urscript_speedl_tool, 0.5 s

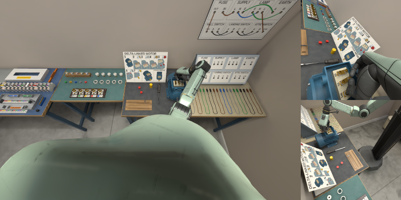R 248 724 588, 2 100 -2, -61 3 79, 0, tips 20 44 129, 25 67 131, 8 53 91, -14 49 81. Base. Camera 914, 0 88 48, 100 0 0

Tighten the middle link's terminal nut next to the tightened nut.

speedl(in_tool([0.000, 0.000, 0.000, 0.00, 0.00, 0.00]), a=5)
rq_move(244)
set_thumb([-0.007, -0.019, 0.002])
set_index([0.001, 0.019, 0.003])
set_middle([0.000, 0.000, 0.000])
set_ring([0.000, 0.000, 0.000])
set_base([0.000, 0.000, 0.000])
